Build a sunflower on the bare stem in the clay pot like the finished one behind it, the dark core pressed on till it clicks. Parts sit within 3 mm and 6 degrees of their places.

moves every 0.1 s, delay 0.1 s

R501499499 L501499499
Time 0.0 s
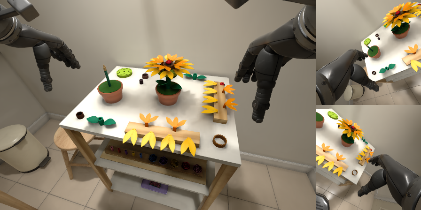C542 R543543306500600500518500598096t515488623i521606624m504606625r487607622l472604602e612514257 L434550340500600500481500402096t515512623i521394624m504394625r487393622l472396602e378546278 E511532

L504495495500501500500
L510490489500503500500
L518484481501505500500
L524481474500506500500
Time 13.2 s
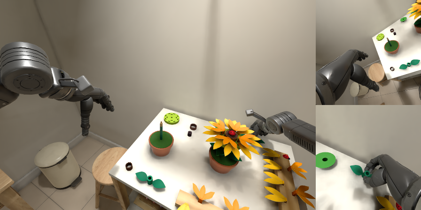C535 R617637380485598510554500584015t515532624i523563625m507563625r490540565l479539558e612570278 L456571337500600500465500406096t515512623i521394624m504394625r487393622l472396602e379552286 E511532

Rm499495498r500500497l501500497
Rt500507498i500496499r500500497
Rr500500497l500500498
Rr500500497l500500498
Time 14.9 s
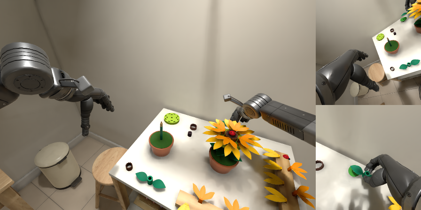C535 R589621386485598509551500586013t515534624i524561625m506561625r490542556l478542551e605560285 L456572337500600500465500406096t515512623i521394624m504394625r487393622l472396602e379552286 E511532

R444476500500498501500e480485513
R446477497500498500500e480486512
R446477495500498500500e479488512
R445477492500498500500e478489512
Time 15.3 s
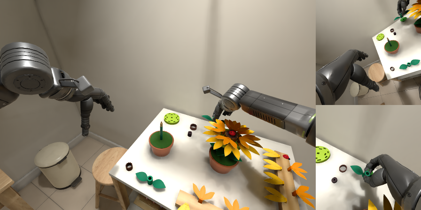C535 R567612387485598509548500588012t515534624i524561625m506561625r490542556l478542551e598555290 L456572337500600500465500406096t515512623i521394624m504394625r487393622l472396602e379552285 E511532

R446477491500498501500e477487511
R446477489500498501500e476486510
R447479486500498500500e476488509
R447479483500498500500e476489508
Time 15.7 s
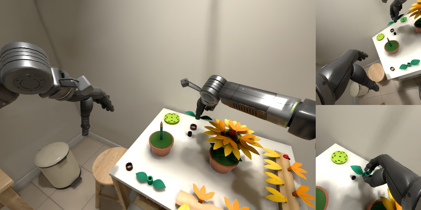C535 R544603384484598508546500589012t515534624i524561625m506561625r490542556l478542551e589549294 L456572337500600500465500406096t515512623i521394624m504394625r487393622l472396602e379552285 E511532

R448479482500498500500e474486507
R450480481500498500500
R455484480500498500500
R461487480
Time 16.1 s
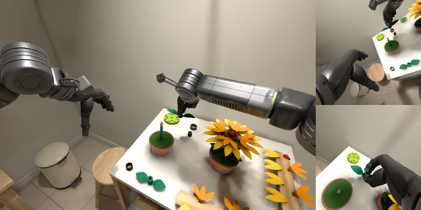C535 R523595377484598508544500590012t515534624i524561625m506561625r490542556l478542551e579544297 L456572337500600500465500406096t515512623i521394624m504394625r487393622l472396602e380552286 E511532

R469489482499499501500
R477492486
R482495488500499500500
R487497490
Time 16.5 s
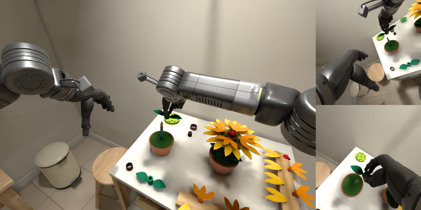C535 R509591370483598507542501591012t515534624i524561625m506561625r490542556l478542551e572542298 L456572337500600500465500406096t515512623i521394624m504394625r487393622l472396602e380552286 E511532

R491499492500499500500
R495500495
Re497497500
hold
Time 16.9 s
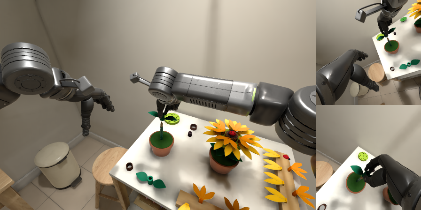C535 R505591367484598507541500591012t515534624i524561625m506561625r490542556l478542551e570541299 L456572337500600500465500406096t515512623i521394624m504394625r487393622l472396602e380552286 E511532

hold
hold
Rt499506499i499496499m501497499r500501499
hold
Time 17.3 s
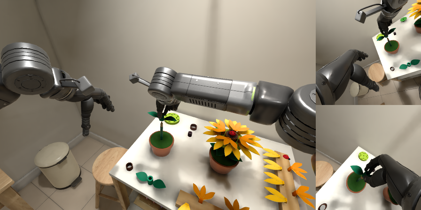C535 R504591367484598507541500591012t515534624i524561625m506561625r490542556l478542551e570540298 L456572337500600500465500406096t515512623i521394624m504394625r487393622l472396602e380552286 E511532

hold
hold
Rt501507498m499496499
hold
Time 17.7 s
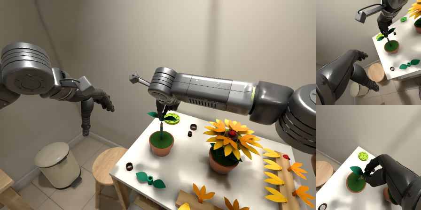C535 R504591367484598507541500591012t514533624i523560625m507561625r490543556l478542551e570540298 L456572337500600500465500406096t515512623i521394624m504394625r487393622l472396602e380552286 E511532

Rr500500501l500500501
R502499499t501505499i500498499m500497499l501499501
Rt501503499r500499502l501499502
Rr500499502l501499502
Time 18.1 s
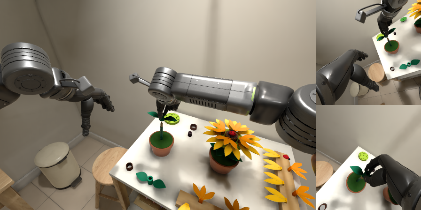C535 R505591367484598507541500591012t514533624i523560625m506561625r490543557l478542551e570541298 L456572337500600500465500406096t515512623i521394624m504394625r487393622l472396602e380552286 E511532

R501499498i500498500m500498499r500499502l500499502
Rt501505499r500500502
Rt501506499r500500501
Rm500497499
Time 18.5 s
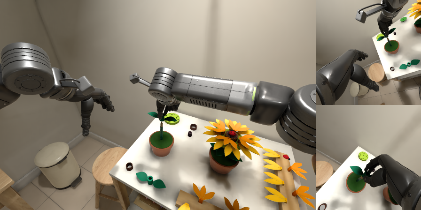C535 R505591367484598507541500591013t515533624i524560625m506561625r490542559l478540553e570541298 L456572337500600500465500406096t515512623i521394624m504394625r487393622l472396602e380552286 E511532

Rt501505499
Rt501504499m500497499
Rt500503499m500498499
Rl501500501
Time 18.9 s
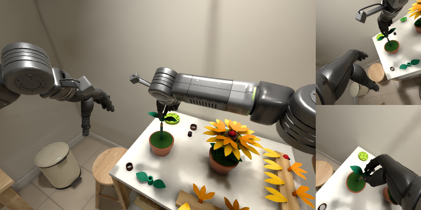C535 R505591367484598507541500591013t515533624i524561625m507561625r490542559l478540554e570541298 L456572337500600500465500406096t515512623i521394624m504394625r487393622l472396602e380552286 E511532

Rr500500501
Rt501504499m500498500
hold
hold
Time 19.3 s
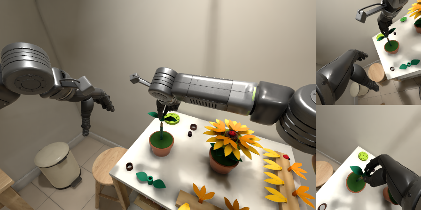C535 R505591367484598507541500591013t515533624i524560625m507561625r490542560l479540554e570541298 L456572337500600500465500406096t515512623i521394624m504394625r487393622l472396602e380552286 E511532

R500501499501500500500
R500503499502500501500
R501506499i500499500
R502507499t500503499l500500501
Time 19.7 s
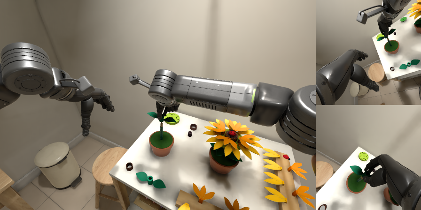C535 R504592367483598508541499591013t515532624i524560625m507561626r490542560l479540555e570541298 L456572337500600500465500406096t515512623i521394624m504394625r487393622l472396602e380552286 E511532

R501507499r500500501
R501506499
R500504499m499499499r500499501
R501503498m499498499
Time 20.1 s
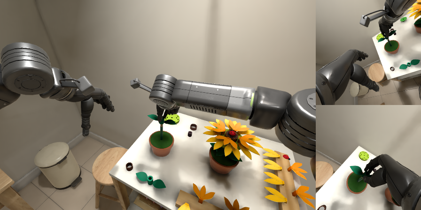C535 R505595367483598509541499591014t515532624i524561626m507561626r490542561l479540555e571543299 L456572337500600500465500406096t515512623i521394624m504394625r487393622l472396602e380552286 E511532

R501504498t501504499
R501506499
R501507499r500500499
R501507499i499498499
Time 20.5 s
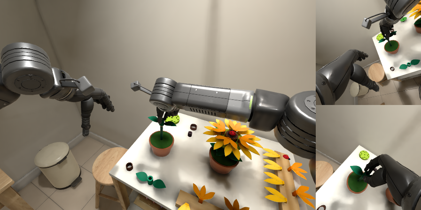C535 R504598367483598508541499591013t515532624i524561626m506561625r490541562l479540555e571544299 L456572337500600500465500406096t515512623i521394624m504394625r487393622l472396602e380552286 E511532

R501506499t500504499
R501504499
R501503499t500505499l500500499
R501505498t500506499m500498499r500501499
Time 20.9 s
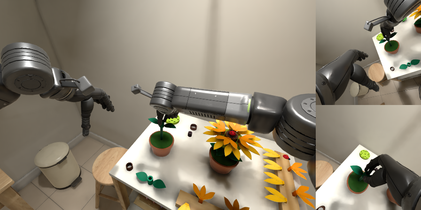C535 R504600367483598509541499591013t515532624i523561625m506561625r490541561l479540555e571546299 L456572337500600500465500406096t515512623i521394624m504394625r487393622l472396602e380552286 E511532

R501518499i500497499m500497499
R501533499t500507498r499501498l500500498e497515502
R501541499m500496499r499501498l500501498e497519502
R502541499t498507498m500497499r500501498e496520502
